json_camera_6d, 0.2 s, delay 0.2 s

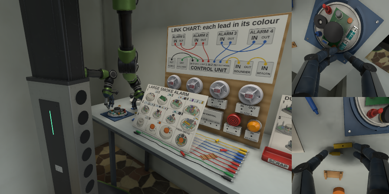R -55 94 1245, -2 96 27, -74 -19 65, 63, tips 0 -40 145, 12 40 147, -12 40 147. L -276 70 1213, 3 92 39, -28 38 -88, 15, tips 0 17 146, 12 -16 147, -12 -15 147. Base. Camera 474, 1 -96 -27
{"right": {"position": [-0.055, 0.094, 1.245], "rotation": [-0.674, 0.189, -0.714, -0.739, -0.192, 0.646], "gripper": 0.063, "thumb": [0.000, -0.040, 0.145], "index": [0.012, 0.040, 0.147], "middle": [-0.012, 0.040, 0.147]}, "left": {"position": [-0.276, 0.070, 1.213], "rotation": [0.958, 0.085, -0.273, -0.284, 0.381, -0.880], "gripper": 0.015, "thumb": [0.000, 0.017, 0.146], "index": [0.012, -0.016, 0.147], "middle": [-0.012, -0.015, 0.147]}, "base": [0.000, 0.000, 0.000]}

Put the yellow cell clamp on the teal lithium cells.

{"right": {"position": [-0.062, 0.119, 1.256], "rotation": [-0.667, 0.190, -0.720, -0.745, -0.190, 0.640], "gripper": 0.063, "thumb": [0.000, -0.041, 0.145], "index": [0.012, 0.040, 0.146], "middle": [-0.012, 0.039, 0.147]}, "left": {"position": [-0.276, 0.070, 1.213], "rotation": [0.958, 0.085, -0.273, -0.285, 0.381, -0.880], "gripper": 0.015, "thumb": [0.000, 0.017, 0.145], "index": [0.012, -0.016, 0.146], "middle": [-0.012, -0.016, 0.147]}, "base": [0.000, 0.000, 0.000]}
